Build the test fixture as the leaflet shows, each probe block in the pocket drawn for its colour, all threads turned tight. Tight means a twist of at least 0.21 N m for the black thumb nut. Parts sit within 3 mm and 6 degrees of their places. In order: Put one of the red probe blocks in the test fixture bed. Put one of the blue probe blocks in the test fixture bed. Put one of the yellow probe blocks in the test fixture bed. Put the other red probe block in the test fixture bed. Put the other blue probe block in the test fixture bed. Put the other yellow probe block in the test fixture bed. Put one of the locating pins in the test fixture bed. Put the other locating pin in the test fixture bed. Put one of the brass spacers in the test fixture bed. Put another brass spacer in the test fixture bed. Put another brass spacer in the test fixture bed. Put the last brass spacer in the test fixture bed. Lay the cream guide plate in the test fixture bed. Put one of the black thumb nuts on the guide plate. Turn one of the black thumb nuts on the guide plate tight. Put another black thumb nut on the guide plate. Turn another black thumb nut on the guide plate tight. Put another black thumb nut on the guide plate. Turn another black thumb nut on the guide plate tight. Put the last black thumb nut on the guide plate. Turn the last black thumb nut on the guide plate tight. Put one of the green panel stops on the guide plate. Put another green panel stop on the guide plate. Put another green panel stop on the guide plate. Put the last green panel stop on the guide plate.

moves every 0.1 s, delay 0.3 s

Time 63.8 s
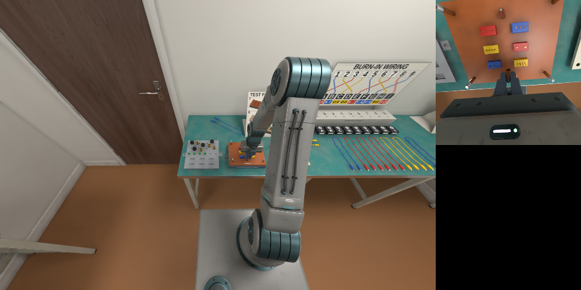C550 R543675370500600501600500498009e541539327

hold
R500502501
R500504501
R500504501
R500504500
R500505499
R500506500
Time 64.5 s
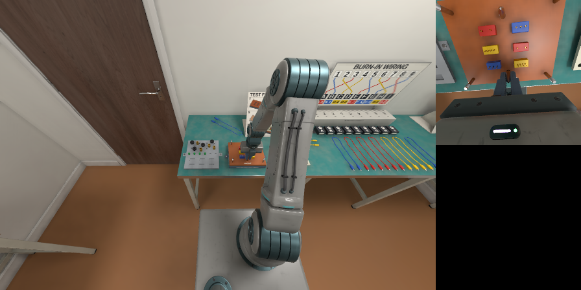C550 R543676370500600501600500498009e541540328

R500505500
R500503500
R500502500
hold
hold
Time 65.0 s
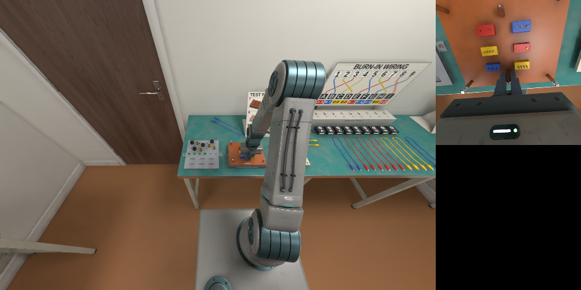C550 R543679370500600501600500498009e541541330

R500501500500500500512
hold
hold
hold
hold
hold
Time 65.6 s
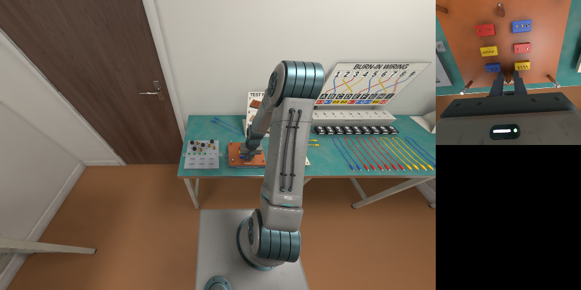C550 R543679370500600501600500498021e541542330

R500493500
R500485500
R500474500
R498466501
R486466508500499500500
R472473516500498500511
R461485522500498500500
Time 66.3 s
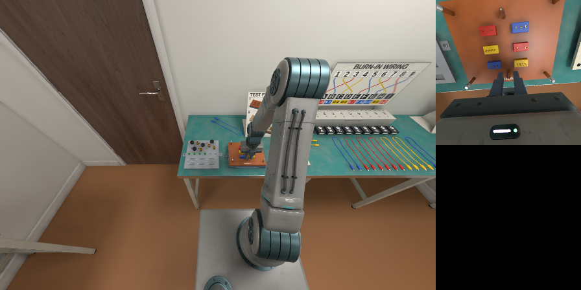C550 R543669370500600501600500498021e541536323

R457495524500498500500
R456503525500498500500
R455508525500498500500
R456511524500498500500
R457514524500497500500
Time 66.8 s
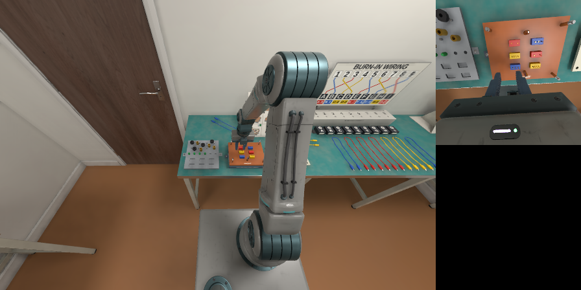C550 R526662380500600501600500502032e531536324

R459518523
R461522522500498501500
R466525519
R474526515501498500500
R484522509501499500500
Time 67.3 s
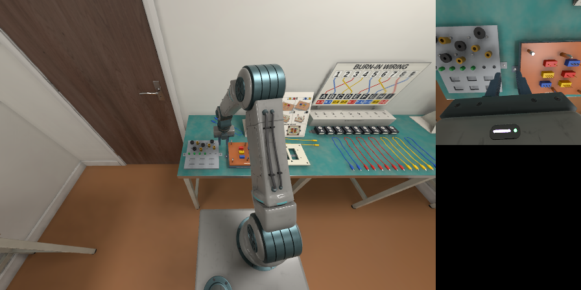C550 R503669393500600501600500505032e519548336

R493516504
R498508501
hold
hold
hold
